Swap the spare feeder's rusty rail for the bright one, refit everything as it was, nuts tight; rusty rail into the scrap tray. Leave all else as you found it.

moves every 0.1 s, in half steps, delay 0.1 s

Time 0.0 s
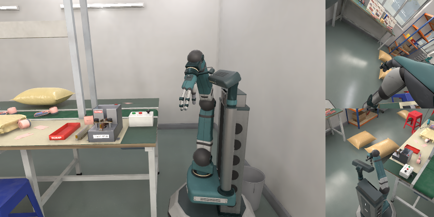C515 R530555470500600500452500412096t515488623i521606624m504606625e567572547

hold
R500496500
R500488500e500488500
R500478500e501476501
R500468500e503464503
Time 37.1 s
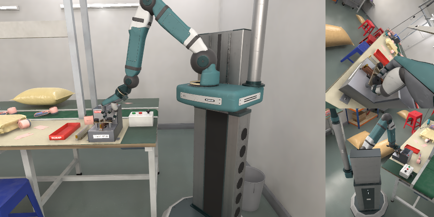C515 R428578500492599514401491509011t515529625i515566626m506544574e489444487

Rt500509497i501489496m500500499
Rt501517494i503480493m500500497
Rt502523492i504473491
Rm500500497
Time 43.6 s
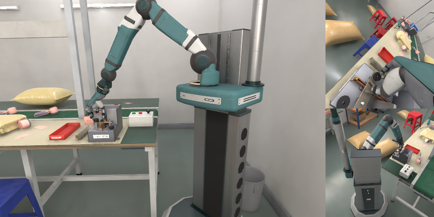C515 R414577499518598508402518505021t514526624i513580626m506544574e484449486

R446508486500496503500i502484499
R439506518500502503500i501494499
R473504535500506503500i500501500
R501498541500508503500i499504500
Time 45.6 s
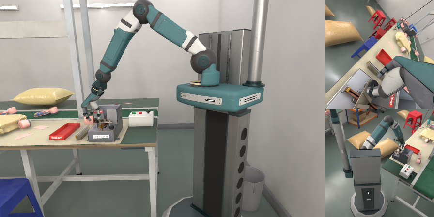C515 R406578500517598508402516506024t523516625i515568625m506544574e480453487

Rt489515497
R493500501t488516497
R493500504500500500500t490518496
R494498520500504500500t496519496
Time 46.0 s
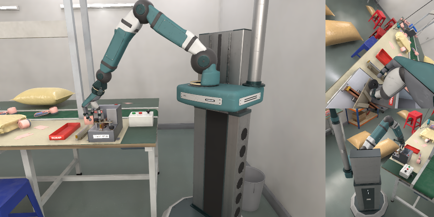C515 R406578501517598508402516506022t510519624i515569625m506544574e480453487

R507496530499506499500t501517497
R542494514499504496500t503510498
R565492489499500496500t505495502
R543496469500496497500t506490503
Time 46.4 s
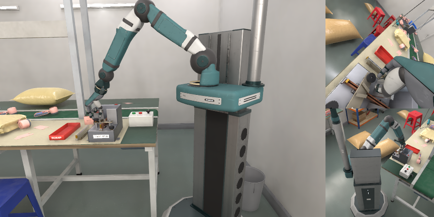C515 R412577504519598507402518509005t509536621i515569625m506544574e482451488

R506500460499492499500t505490503
R493504450499490499500t503494501i502493499
R492506449500490500500i503488499
R463508474500494503500i503485499
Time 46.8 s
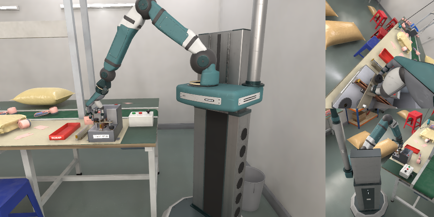C515 R413577496518598508402518504019t515526624i514577626m506544574e484448485

R435506508501498504500
R456506529500504503500i500499500
R493502538500508503500i499503500
R505498545500508500500t494505500
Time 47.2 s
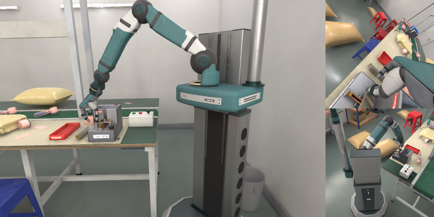C515 R405578498517598508401516505020t523520625i516566625m506544574e480453485

R511498545500508497500t489507499
R538496521500504497500t491511499
R564494490500500497500t495508499
R544494468500496497500t500501500
